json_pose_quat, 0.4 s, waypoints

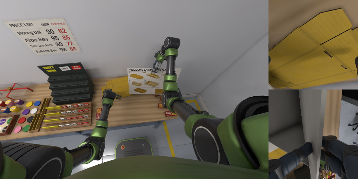R 618 -228 314, -34 38 -86, -92 8 39, 0, tips 0 -8 144, 12 7 146, -12 6 146. L 593 131 48, 35 -27 -90, 59 81 -1, 126, tips 0 75 146, 12 -74 147, -12 -74 147. Base. Camera 102 -9 903, 52 -6 -85, -12 -99 0
{"right": {"position": [0.618, -0.228, 0.314], "rotation": [0.007, 0.624, -0.736, -0.261], "gripper": 0.000, "thumb": [0.000, -0.008, 0.144], "index": [0.012, 0.007, 0.146], "middle": [-0.012, 0.006, 0.146]}, "left": {"position": [0.593, 0.131, 0.048], "rotation": [0.215, 0.299, 0.927, -0.074], "gripper": 0.126, "thumb": [0.000, 0.075, 0.146], "index": [0.012, -0.074, 0.147], "middle": [-0.012, -0.074, 0.147]}, "base": [0.000, 0.000, 0.000]}

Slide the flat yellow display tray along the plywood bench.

{"right": {"position": [0.619, -0.228, 0.314], "thumb": [0.000, 0.011, 0.135], "index": [0.012, -0.010, 0.137], "middle": [-0.012, -0.012, 0.137]}, "left": {"position": [0.650, 0.214, 0.056], "rotation": [0.044, 0.549, 0.835, -0.015], "thumb": [0.000, 0.076, 0.145]}}
